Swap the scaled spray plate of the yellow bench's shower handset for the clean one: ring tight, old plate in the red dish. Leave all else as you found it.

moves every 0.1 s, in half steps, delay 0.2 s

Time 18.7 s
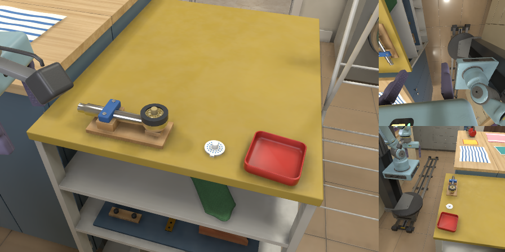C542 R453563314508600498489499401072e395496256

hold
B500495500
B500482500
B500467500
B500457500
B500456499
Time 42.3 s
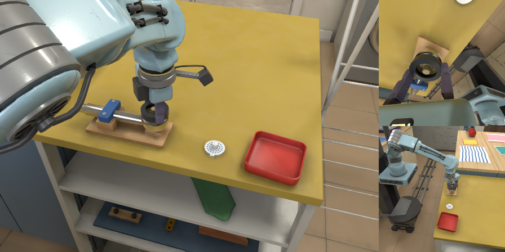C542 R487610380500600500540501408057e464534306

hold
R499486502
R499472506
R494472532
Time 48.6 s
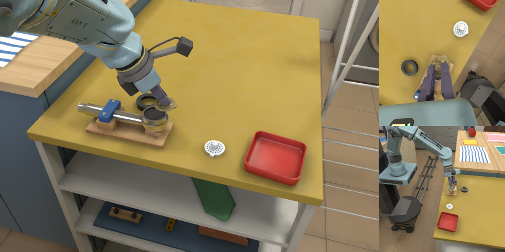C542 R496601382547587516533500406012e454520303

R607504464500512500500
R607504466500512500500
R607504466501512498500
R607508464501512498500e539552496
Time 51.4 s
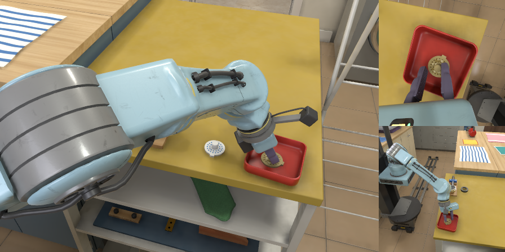C542 R546621366549587507513500401029e474548302

R475416506507516508500e481460493
R455420512516538517500
R438436515523560526503
R425464522526578534500
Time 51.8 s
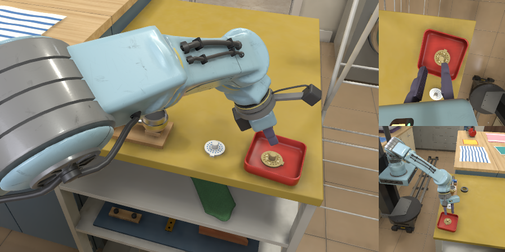C542 R541605367544590506497508400029e469539301

R419488522526590539505
R417500521519594540500e491498520
R417504521513596537500
R426520520507590532500
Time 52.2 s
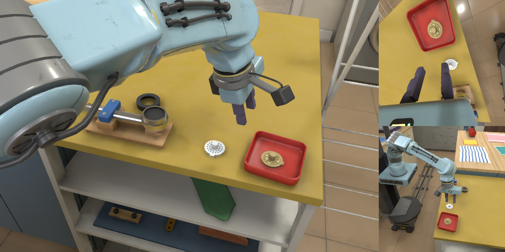C542 R523600371520598502435515425034e466536305

R437538517502580528500
R463556509500556518500
R486564502500530509500
R496558498499516502500
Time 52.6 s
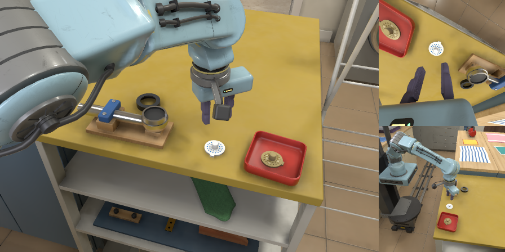C542 R510608375501600500404501473034e465537309

R498544499500510500500
R499522502e508512497
Re506508496
hold
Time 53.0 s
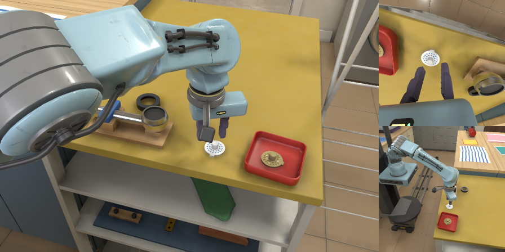C542 R510617375500600500402500482034e467541310

hold
hold
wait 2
R508506502500500500497
R515514505500500500493
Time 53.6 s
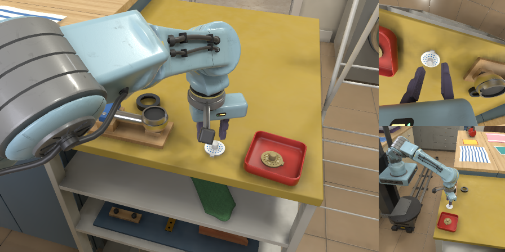C542 R510617375500600500402500481034e468542309

R519522507
R519524507
R515522505
R509518504
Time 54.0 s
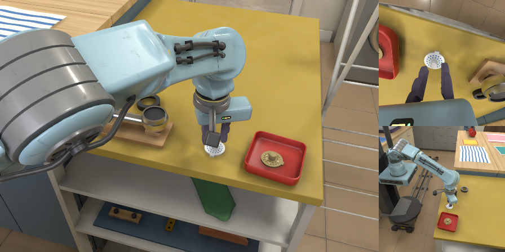C542 R514621376500600500402500481027e469546312

hold
R500502500
R501500498500500500482
hold
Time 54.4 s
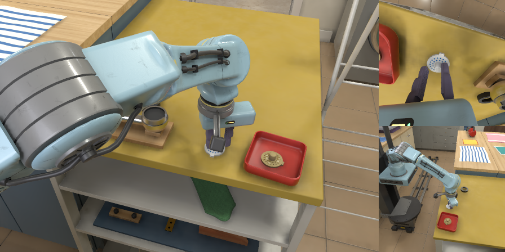C542 R515624376500600500402500481027e470549313

R500500500
hold
hold
hold
